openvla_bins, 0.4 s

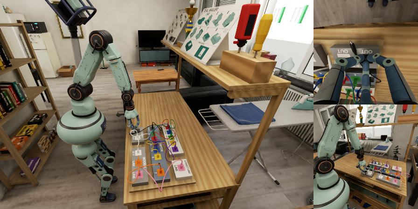R -168 162 1068, 8 89 44, 39 -44 81, 9, tips 0 -13 146, 11 6 146, -10 6 146. Base. Camera 1580, 0 -87 -50

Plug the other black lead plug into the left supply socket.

153 132 128 134 118 134 45 128 125 128 130 129 128 125 129 128 128 128 128
